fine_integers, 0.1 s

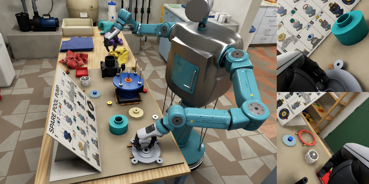R 427 -389 214, -1 0 -100, 100 0 -1, 10, tips 15 29 124, 16 65 125, 6 43 74. L 593 241 46, 2 -1 -100, -89 46 -2, 28, tips 15 -19 124, 21 -65 126, 4 -59 126. Base. Camera 954 649 735, -48 -65 -59, -83 55 7
42676,-38857,21365,-22249,-22142,81,994,1479,2911,12393,1572,6469,12504,624,4340,7393,59325,24059,4632,-16257,26794,-264,2824,1513,-1905,12449,2121,-6538,12575,404,-5921,12579,0,0,0

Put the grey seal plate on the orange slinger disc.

42678,-38859,21363,-22248,-22142,82,984,1465,2917,12396,1556,6501,12550,620,4349,7415,59337,24057,4633,-16257,26793,-267,2508,1511,-1628,12445,2121,-5938,12575,404,-5321,12579,12,20,0
